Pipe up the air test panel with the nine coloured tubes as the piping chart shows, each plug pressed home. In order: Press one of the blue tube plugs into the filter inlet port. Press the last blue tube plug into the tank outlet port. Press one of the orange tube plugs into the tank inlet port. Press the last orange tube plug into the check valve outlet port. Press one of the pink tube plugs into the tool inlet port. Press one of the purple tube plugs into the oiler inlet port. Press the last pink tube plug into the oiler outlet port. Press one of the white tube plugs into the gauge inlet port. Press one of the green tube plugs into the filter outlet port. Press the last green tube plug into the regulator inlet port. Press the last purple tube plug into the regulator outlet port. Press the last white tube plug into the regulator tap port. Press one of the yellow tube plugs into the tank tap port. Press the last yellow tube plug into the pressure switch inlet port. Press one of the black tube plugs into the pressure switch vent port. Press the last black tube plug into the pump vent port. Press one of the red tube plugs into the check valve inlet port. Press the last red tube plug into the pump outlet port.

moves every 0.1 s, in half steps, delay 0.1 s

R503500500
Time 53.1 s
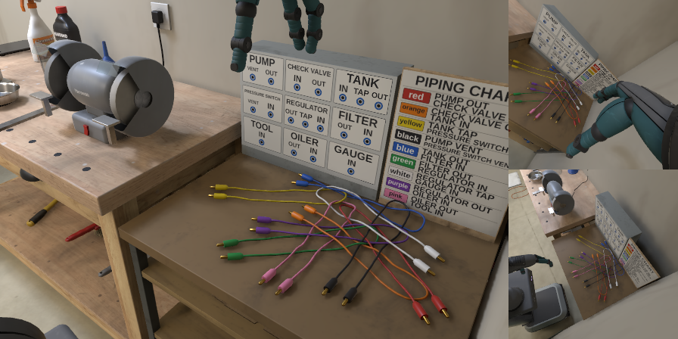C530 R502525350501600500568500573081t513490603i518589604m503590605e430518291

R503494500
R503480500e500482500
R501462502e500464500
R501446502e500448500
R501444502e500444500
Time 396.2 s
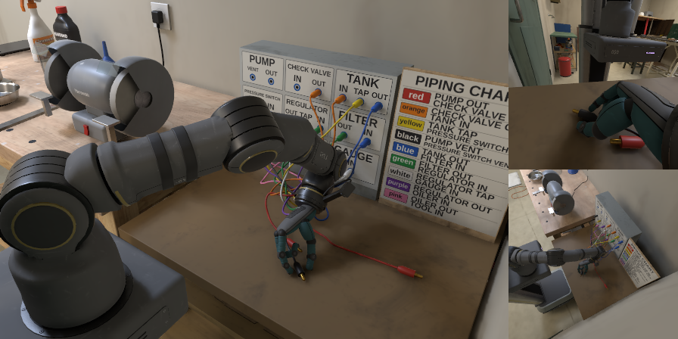C530 R517634388516576437405495470014t516521604i513557605m505536562e494560375

Ri500495500
Rt496503500i500495500
Rt496504500i500494500
Ri500494500
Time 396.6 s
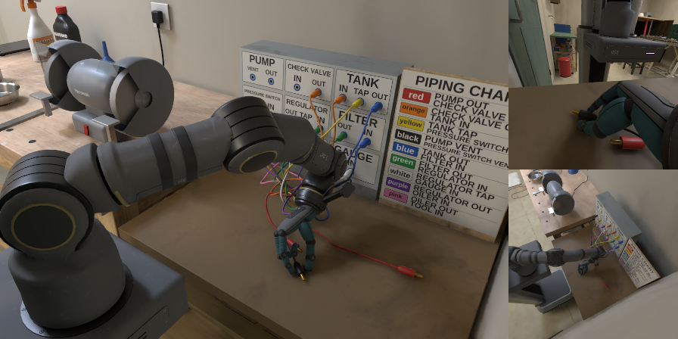C530 R517634387515576437405494470010t516522604i513553606m505536562e494560375

Rt497504500i501493500
Rt497505500i501492499
Ri501491499
Rt497501500i500495499
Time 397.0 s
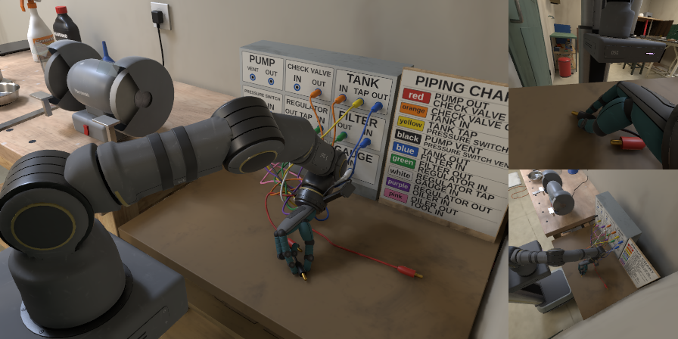C530 R517634388515576437405494470005t516525605i514548607m505536562e494560375

Rt497508497i501489496m500500499
Rt498516494i503482492m501500497
Rt499521492i504478490
Rm500500497
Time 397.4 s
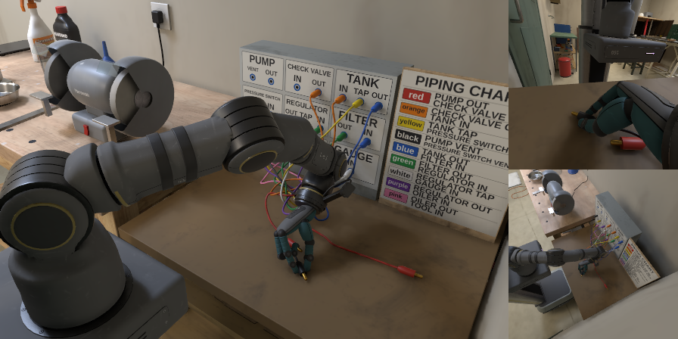C530 R517634387515576437405494470003t516526604i514546606m505536560e494560375

Rm500500497
hold
hold
Rm500500497
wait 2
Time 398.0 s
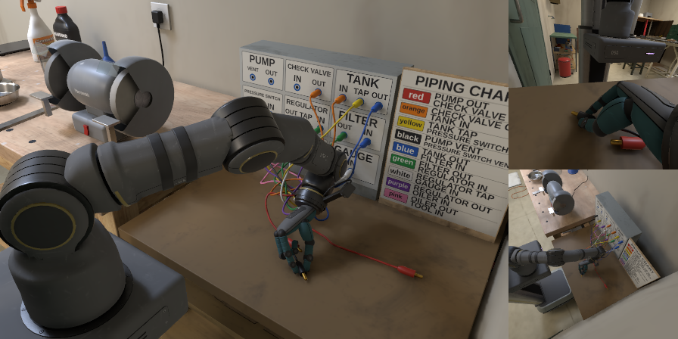C530 R517634387515576437405494470003t516526604i514546606m505536555e494560375

R500500500m500500498
R498492501501504502500
R490482504503512501500
R480470506506524501500t499518494i503482492m500501499
R464462511509542499500t499512496i502487495m500501499
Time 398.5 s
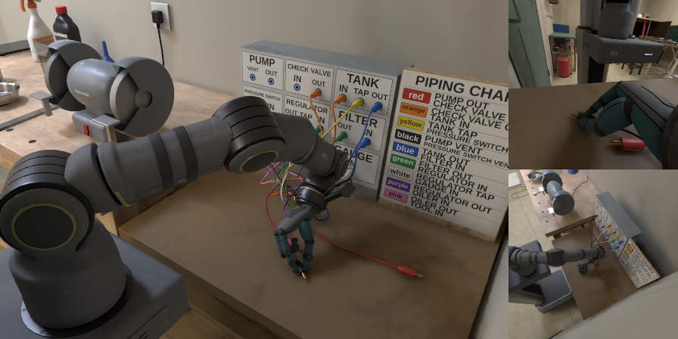C530 R516633388512577437404494474003t515526604i514546606m505536554e494559373

R452460514512558500500t499510497i501489496
R442462520512572500500t500512496i502487495
R435466525512578500500t501514495i503485494
R433472533507582500500t501517495i503483493
